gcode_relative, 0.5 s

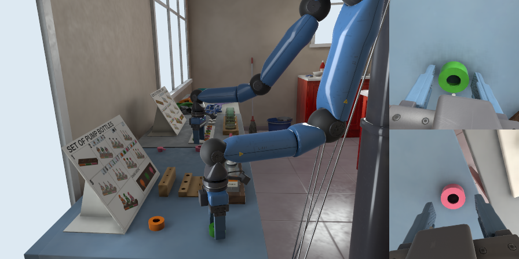R 572 -393 59, 1 0 -100, -26 -97 0, 66. L 456 324 19, 0 0 -100, 25 -97 0, 62. Base. Camera 416 1052 499, 12 -96 -26, -99 -11 -5

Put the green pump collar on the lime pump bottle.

T2 G91 G1 X-0.7 Y-2.5 Z0.0 A0.0 B0.1 C0.3 S31.4
